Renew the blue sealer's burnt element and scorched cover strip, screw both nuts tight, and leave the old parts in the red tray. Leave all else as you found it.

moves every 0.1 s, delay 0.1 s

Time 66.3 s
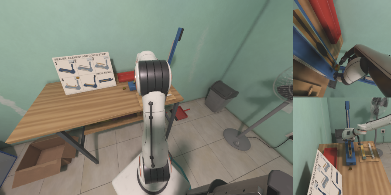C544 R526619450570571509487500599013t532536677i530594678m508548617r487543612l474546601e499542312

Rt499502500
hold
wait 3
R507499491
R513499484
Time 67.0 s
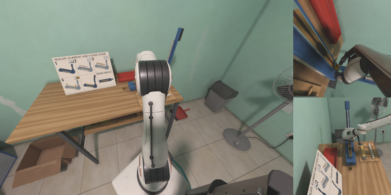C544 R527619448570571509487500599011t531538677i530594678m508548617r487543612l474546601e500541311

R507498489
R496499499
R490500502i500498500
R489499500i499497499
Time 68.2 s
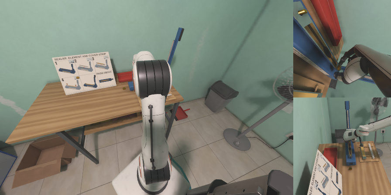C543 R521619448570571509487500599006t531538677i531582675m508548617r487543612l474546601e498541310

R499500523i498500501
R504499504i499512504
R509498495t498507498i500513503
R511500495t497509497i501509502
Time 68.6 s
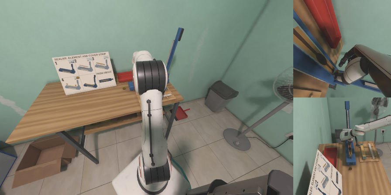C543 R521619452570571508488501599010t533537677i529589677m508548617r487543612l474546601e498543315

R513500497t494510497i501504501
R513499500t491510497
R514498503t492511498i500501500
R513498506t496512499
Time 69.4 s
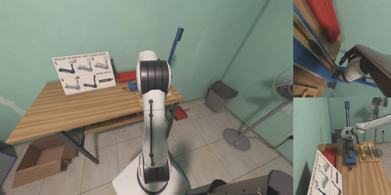C544 R530619451570571508487501599000t527549677i530593678m508548617r487543612l474546601e500542313

R497497478t505487501
R492498494t504491500
R490500502t502497500
R489500501
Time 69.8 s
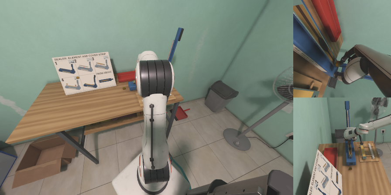C544 R527619447570571509487500599012t531538677i530594678m508548617r487543612l474546601e500540309

R490499498i500497500
R491499496t499500500i499495499
R492499495i499492498
R493499493i500489497
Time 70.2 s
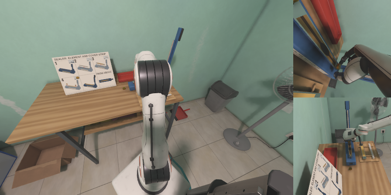C544 R524619446570571509487500599013t531538677i529597679m508548617r487543612l474546601e499540309

R494498491i501486496
R494498493i501484495
R494499512i499482495
R494500531i498485496
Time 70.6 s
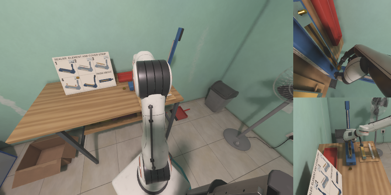C543 R521618447570571509487500599006t531538677i530584675m508548617r487543612l474546601e498541310

R499501524i498498501
R504499504i500510504
R509497494t499506498i501513503
R512499494t497509498i501510502
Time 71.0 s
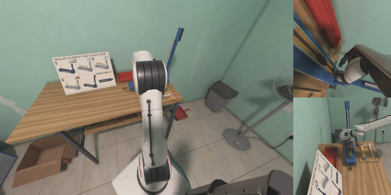C544 R521619452570571508488501599010t533537677i529588677m508548617r487543612l474546601e498543315

R513499497t494509497
R514499500t492509498
R514499503
R512498504t495512499
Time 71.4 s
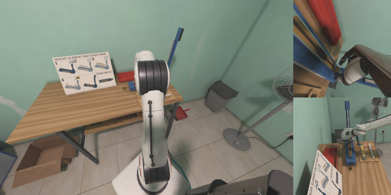C543 R526619452570571508488501599011t526538676i530593678m508548617r487543612l474546601e499543314

R504497498t501513499
R498498490t504511499
R497498491t503506499
Rt503498500
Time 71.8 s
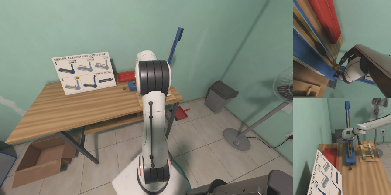C543 R527619450570571509487500599002t526547676i530593678m508548617r487543612l474546601e499542312

Rt502490501
Rt502484501
Rt505487501
Rt503498500
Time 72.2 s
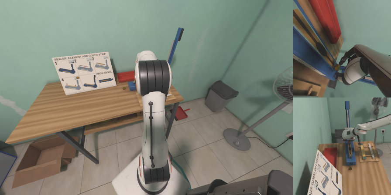C544 R526619450570571509487500599017t529532677i530593678m508548617r487543612l474546601e499542312

Rt502505500
Rt500507500
hold
hold
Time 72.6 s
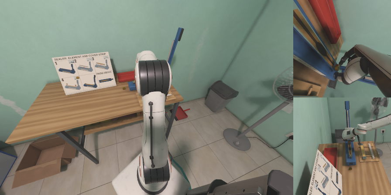C544 R526619450570571509487500599011t531538677i530593678m508548617r487543612l474546601e499542312

hold
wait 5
R498500500501505500500t490498499i492504500m500514489r499511484l497507487
R497501501502511500500
R496502501502514500500
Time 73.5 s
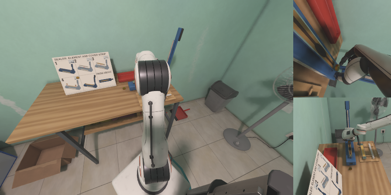C544 R526619450570571504495499600020t523537677i523596678m508559606r486552597l471552589e498543314

R496502502502516499500i498500500r500503499
R495501502502517499500r500502500l501501499
R496502502502517499500r500502499
R497502501501513499500l500501499
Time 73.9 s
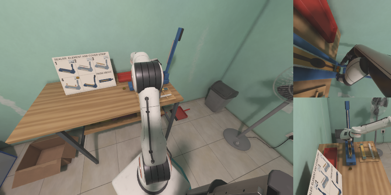C544 R524620450570571489520495598022t521536676i522597678m508561605r486556596l471553587e494548324

R498503501501510499500r499501499l500501499
R499501500r499501499l500501499
Rl500501499
Rl500501499
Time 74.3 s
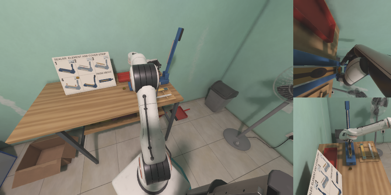C544 R523621450569571484528494596022t521536676i522597678m508561605r486557594l470555586e493552328

R500498498500500500500l500501499
Rt500502500i500496500
Rt500505500i500494500
Ri500494499
Rt500504500i500493499
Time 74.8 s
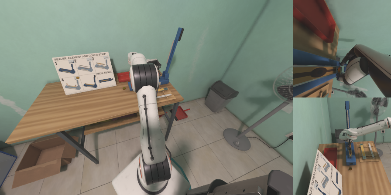C544 R523621450569571484528495596016t521540677i522592678m508561605r486557594l470556585e493551328

Rt500499500
hold
Ri501497500
Ri501497500
Ri501497500
Ri500497500
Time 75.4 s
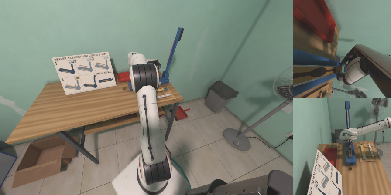C544 R523621450569571484528494596013t521539677i523585678m508561606r486557594l470556585e493551328

Rt500501500i499501500
Rt500508498i500495498m500500498r500500498l500500498
Rt501514497i501489496m501499495r500500496l501500496
Rt502518496i502485495m501500495r500500496
Rm500500495r500500496l501501496
Ri502485495m500500495r500500496l501501496
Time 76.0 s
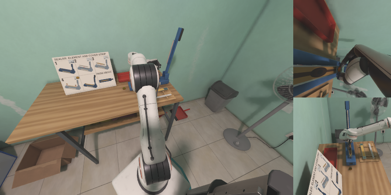C544 R523621450569571484528495596009t521542676i523584677m509562601r486557590l470556581e493551328

Rm500500496r500501496
Rm500500496r500501496l500501497
Rm500500496r500501496l500501497
Rm500500496r500501496l500501497
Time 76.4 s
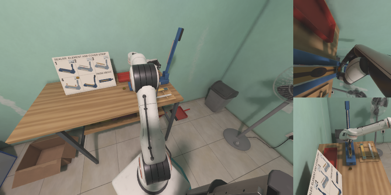C544 R523621450569571484528495596010t521542676i523584677m509562595r486557585l470558577e493551328

R500497499500499500500m500500496r500501497l500501497
R500496499500497500500
R500496498500494500500m500501497r499502498l500501498
R500496497501491500500
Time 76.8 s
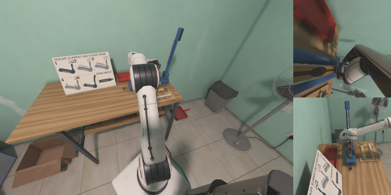C544 R523621450569570485525495597010t522541677i523583677m509562591r486558581l469559573e493550326

R500496496501488500500
R500496496500486500500t500517495m500501500r500502499
R500496496500485500500
R500496496501484501500
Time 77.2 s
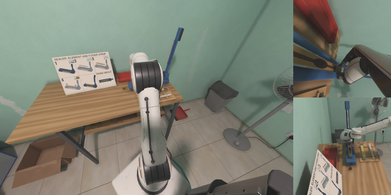C544 R523620450571570500504495600010t523542676i523584677m510564589r486561579l469559572e496544317

R500496496501484501500
R501496496500484501500
R501498495500485501500
R501500496500486501500
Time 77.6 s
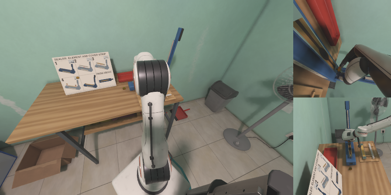C544 R523619450570570515483495598010t522542676i523584677m510564589r486561579l469559572e499540308

R501498497500492501500
R501495498
R500494499
R500494499500500500500t500516496
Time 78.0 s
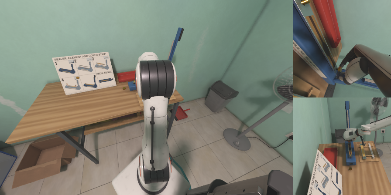C544 R523618449567571522474495596010t522542676i523584677m510564589r486561579l469559572e501539305

hold
hold
hold
hold
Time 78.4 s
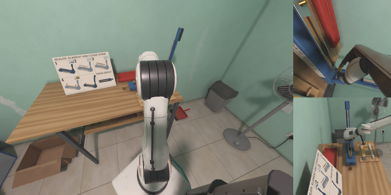C544 R523617449567570522473495596010t521542676i523584677m510564589r486561579l469559572e501539305

R493490495
R483482490
R468485483
R457496477500499500500
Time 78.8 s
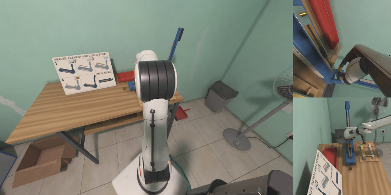C543 R516613445567571523473494596010t521542676i523584677m510564589r486561579l469559572e499537301

R452500474
R452500474
R451500474499500500500
R452500474
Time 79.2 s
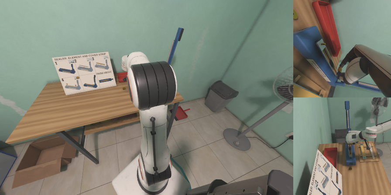C543 R495613435567570524472494596010t521542676i523584677m510564589r486561579l469559572e497536294

R451500474
R451501474499499501500
R451501474
R452500474
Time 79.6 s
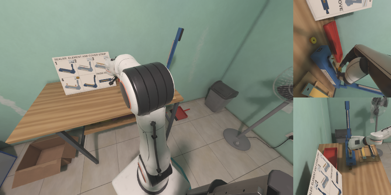C543 R474613424566570525471494595010t521542676i523584677m510564589r486561579l469559572e494535291

R452501474499500500500
R453504474
R459515478499500500500
R468528483
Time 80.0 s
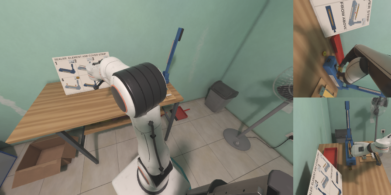C543 R454615414567570525470494595010t521542676i523584677m510564589r486561579l469559572e489536292

R482538491
R494542497
R500537499
R501527499
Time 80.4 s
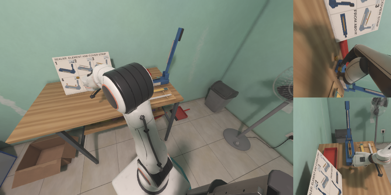C544 R449632412567570524471495596010t521542676i523584677m510564589r486561579l469559572e483539297

R501519499
R501514500
R501507500
R501502499
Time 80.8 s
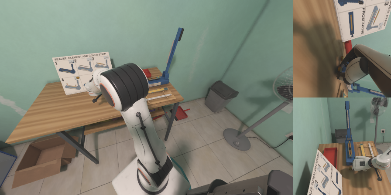C543 R449638412567570525471494595010t520542676i523584677m510564589r486561579l469559572e481540299

hold
hold
Rt503512497i502489497
Rt501504499i501496499
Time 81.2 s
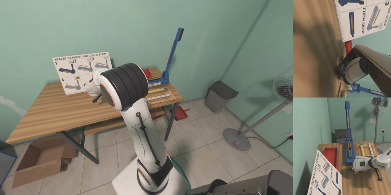C543 R449638412567570525471495595010t519542676i523584678m510564589r486561579l469559572e481540299

Rt500499500i500500499
Rt500498500i499501499
Rt500498500i499501500
Rt501497500i500502500
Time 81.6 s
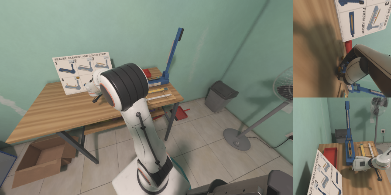C543 R449638411567570524471495595013t518541676i522587677m510564589r486561579l469559572e481540299

Rt501494500i500507500m500499502r500499502l500499502
Rt502490500i499511500m500501505
Rt503490501m500499506r500497508l501497507
Rt504492501m499499511r500498506l501499504
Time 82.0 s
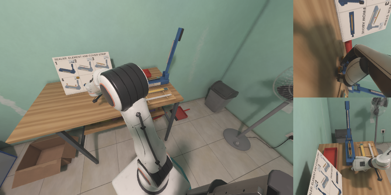C543 R449638412567570525471495595027t518532676i521598677m510563595r486558585l469557577e481540299

R501498499t505495501l501498507
R501487499t505496501i500501501m499500507r500498505l501499506
R501474500t505497501l501498504
R500461500t500502500m500500503r500500503l501500502
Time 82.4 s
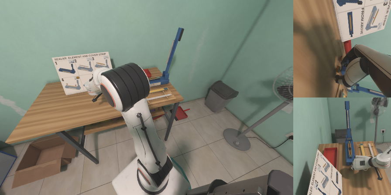C543 R449633411567570525471495595032t524528677i521600678m509562604r486556591l470555583e483539297

R502455501t498506500r500501502
R509455504500500500500r500501502
R517459510r500500502
R529471518500500499500
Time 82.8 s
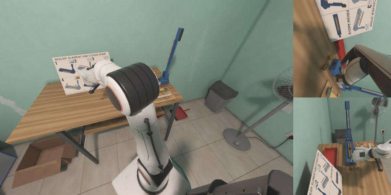C543 R452615414566571525470494595026t522533677i521600679m509562605r486557593l470556584e489536292

R539484523500500498500
R544493527
R544496527501500499500
R544498527501500498500
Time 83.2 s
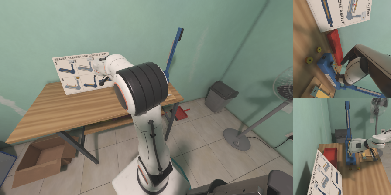C543 R472610426568569524470496595026t522533677i521600679m509562605r486557594l470556584e492536293

R544499527
R544499527502500498500
R542501526
R534510521
